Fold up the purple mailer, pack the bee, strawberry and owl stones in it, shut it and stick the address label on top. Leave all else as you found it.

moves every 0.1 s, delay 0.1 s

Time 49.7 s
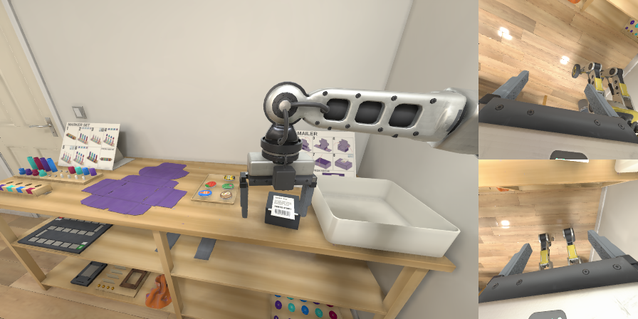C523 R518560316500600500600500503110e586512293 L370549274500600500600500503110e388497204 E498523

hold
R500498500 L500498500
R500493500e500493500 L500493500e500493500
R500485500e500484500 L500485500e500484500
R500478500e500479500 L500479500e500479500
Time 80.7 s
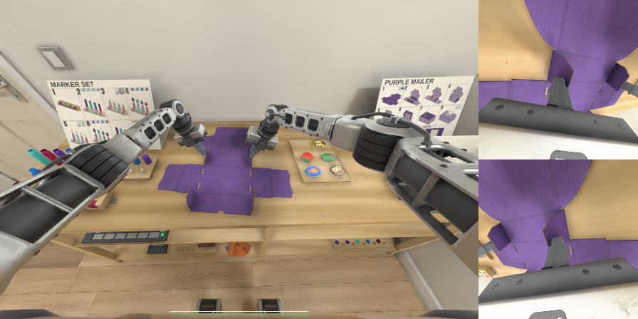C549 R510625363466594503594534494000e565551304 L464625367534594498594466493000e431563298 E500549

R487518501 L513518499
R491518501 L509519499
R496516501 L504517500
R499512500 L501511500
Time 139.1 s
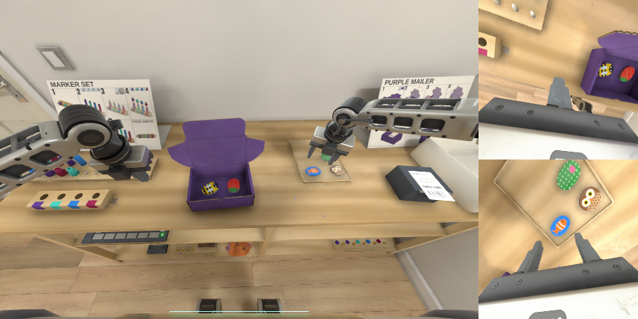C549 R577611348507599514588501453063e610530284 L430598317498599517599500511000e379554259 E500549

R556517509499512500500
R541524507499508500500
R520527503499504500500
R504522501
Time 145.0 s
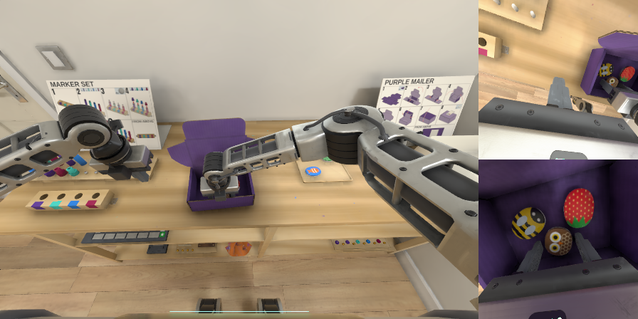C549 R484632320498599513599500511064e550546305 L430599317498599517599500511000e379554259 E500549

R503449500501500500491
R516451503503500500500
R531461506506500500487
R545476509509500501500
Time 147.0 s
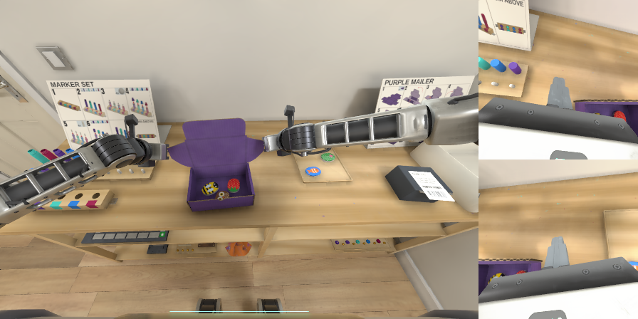C549 R528602360482571568597500525000e596531295 L433602349502571570600500497000e382562258 E500549

R492500501 L506500502
R485500500 L513500503
R487500493 L513500496
R493500485 L510500487500499500500
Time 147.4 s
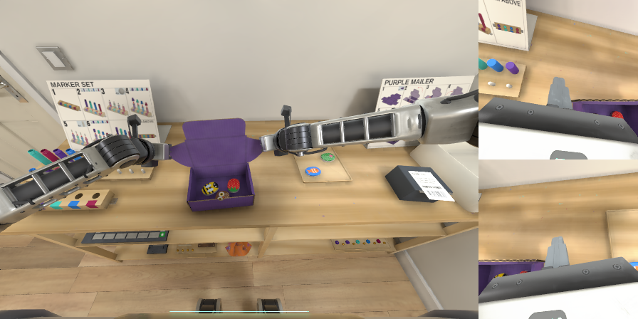C549 R525602360482571568597500526000e594531297 L436602350502571571600500497000e384564260 E500549

R496499478e502498499 L509500480
R497500476 L509500478
R493500477 L512500478
R489500478 L515500481
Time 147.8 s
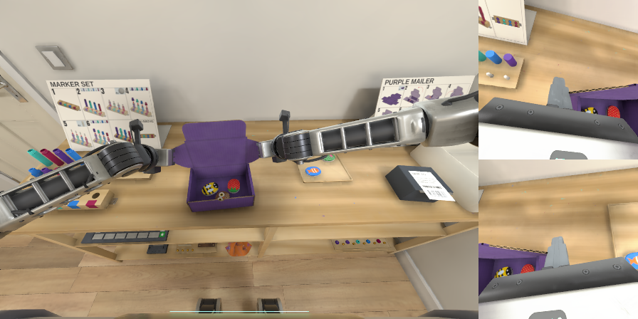C549 R523602352483571569597499525000e595531296 L439602343501571571600501498000e383565257 E500549

R485500481 L518500484e504504503
R483501483 L520501487
R481501486 L521501491
R480501488 L522501493
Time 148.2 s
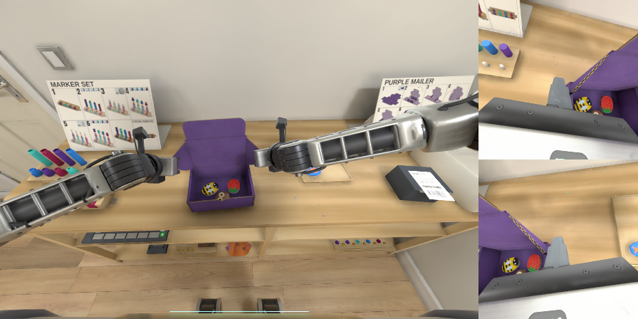C548 R518602344482571569597500525000e593532297 L446602336501571571600500498000e384566258 E500549

R478500491 L523500496
R481500494 L520500499
R498500500 L502500501
R518501506 L482500502
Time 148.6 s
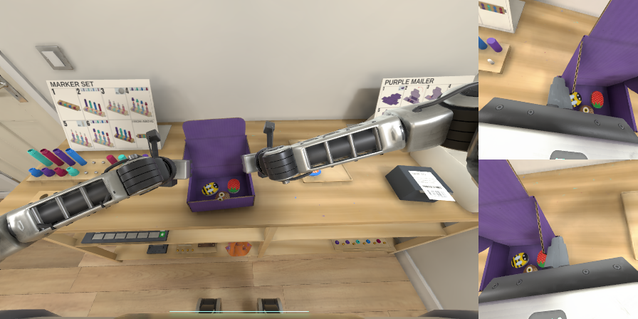C549 R510602340482571569597500525000e586534301 L454602333501571571600500498000e390572261 E500549

R529500514 L469500507
R530500519498502502510 L467500512500502500510
R523501516488509508508 L476500512501511499508
R515502509478517515504 L487499509501521498500
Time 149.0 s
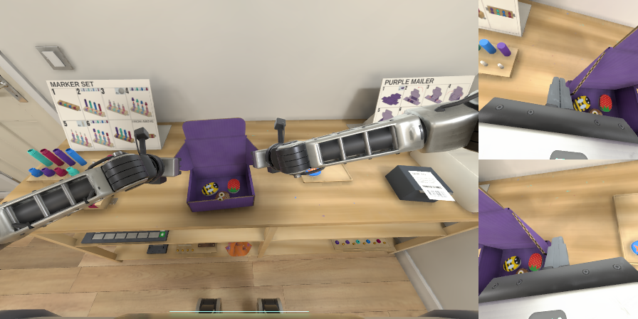C549 R520602345482571568597501524008e594532297 L444602336502571571600500497010e383566256 E500549

R509501505473521519500 L492498507502525498505
R508501505472522519507 L494498506503525497512
R506501504473521519500 L496498505502524497500
R505501503474520518506 L495498505502523498506
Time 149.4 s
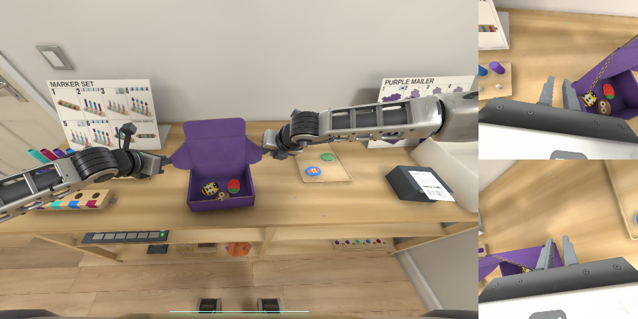C549 R525603348478587544595528491018e598530294 L440602340528568567593498464018e376553250 E500549

R504500502475518517500 L496498504502522498500
R502499502477517516500 L497498504502521498500
R500499502477517516506 L499498503502521498505
R498499502475519517500 L502498503503523498500
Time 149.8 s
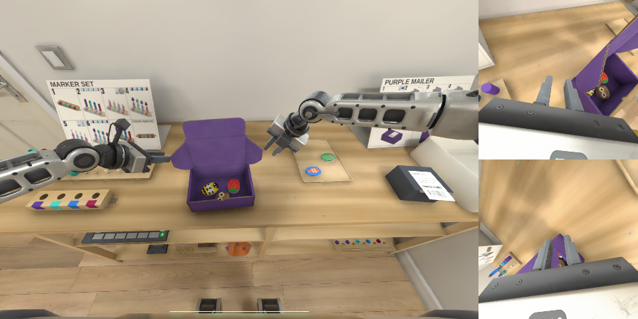C549 R527603350464591519578541453024e599533293 L437601342550566557577497436024e374547250 E500549

R495498503473521518506 L503498503503525497506
R493496503472521519500 L505498503503526497500
R492495503472521520506 L507497502503527497506
R491495504472522520500 L507497502503526497500e516514528
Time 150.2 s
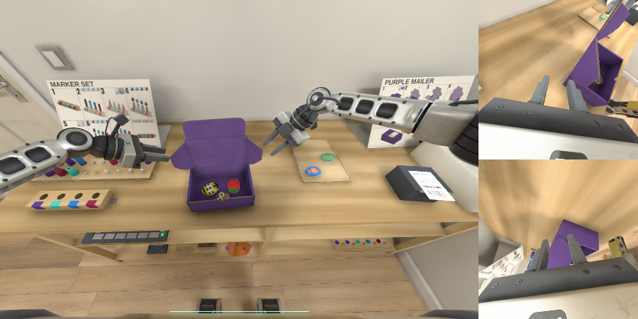C549 R526602351446584501553534423036e596540294 L438600343567562541554497416035e377553255 E500549

R491496505473521519500 L506498502503524498503
R492496504479516515500 L505499501502520499500
R495497502486511510500 L504499501501514499500
R497498501493506505500
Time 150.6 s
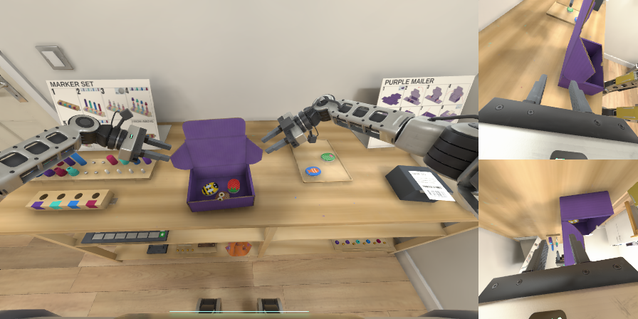C549 R522600353422562490517506402042e593548294 L441599344580558514517499401044e384558266 E500549

R499499500498502502503
R500500500500500500500 L499500499500500500500
hold
L500500500
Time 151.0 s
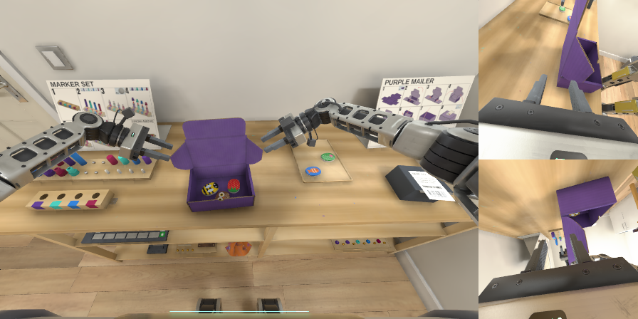C549 R521599353418557491511500401045e593549294 L441599344581557509511500401044e385558268 E500549

hold
hold
R490500490 L511500493
R480500481e508496496 L522500486
R477500481 L526500486
